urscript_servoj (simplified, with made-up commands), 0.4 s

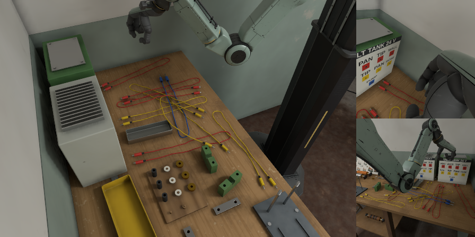R joints 5 27 115 -23 -106 45, 669 -107 284, 22 12 -97, 53 -85 1, 17, tips 22 29 129, 23 78 130, 8 53 89, -13 49 80. Torso joints 730. Base. Camera 647 813 827, -10 -66 -74, -99 15 -1
servoj([0.0870, 0.4640, 2.0023, -0.3971, -1.8425, 0.7812])
rq_move(217)
set_thumb([0.022, 0.029, 0.129])
set_index([0.023, 0.078, 0.130])
set_middle([0.008, 0.053, 0.089])
set_ring([-0.013, 0.049, 0.080])
set_torso([0.730])
set_base([0.000, 0.000, 0.0000])

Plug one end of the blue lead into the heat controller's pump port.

servoj([0.0340, 0.4005, 1.9694, -0.5526, -1.8218, 1.0764])
rq_move(223)
set_thumb([0.022, 0.032, 0.129])
set_index([0.023, 0.079, 0.130])
set_middle([0.008, 0.053, 0.090])
set_base([0.000, 0.000, 0.0001])
